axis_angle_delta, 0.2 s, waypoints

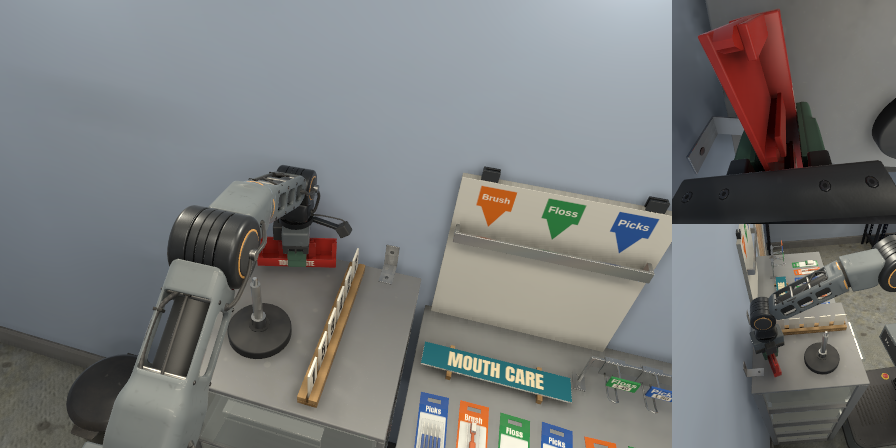R 637 -22 49, 0 -1 -100, -98 -22 0, 26. Camera -120 -255 805, 75 15 -64, 22 -97 3

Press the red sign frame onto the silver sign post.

position: -2.7 0.2 4.0; rotation: 0.00 0.00 -1.00 2.6; gripper: 0.0
